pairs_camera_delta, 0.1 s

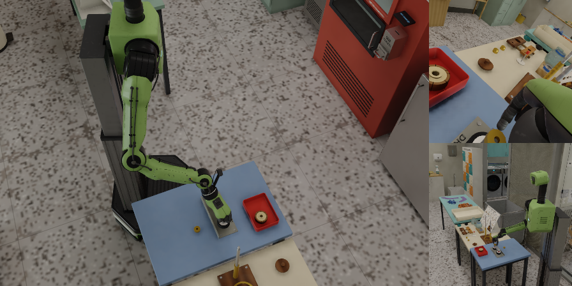R 37 307 1982, 4 54 84, 60 66 -45, 20, tips 11 23 124, 16 72 125, 7 44 66, -10 42 58. Base. Camera 1882, 0 -57 -82

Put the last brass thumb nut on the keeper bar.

position x=+0 y=+0 z=+0 rotation rx=-0.1 ry=+0.0 rz=+0.0 grip=+2 thumb thumb_x=+3 thumb_y=-2 thumb_z=+0 index index_x=-1 index_y=-1 index_z=+0 middle middle_x=+0 middle_y=+0 middle_z=+6 ring ring_x=+0 ring_y=-2 ring_z=+6 | base forward=+0 left=+0 turn_left=+0.0
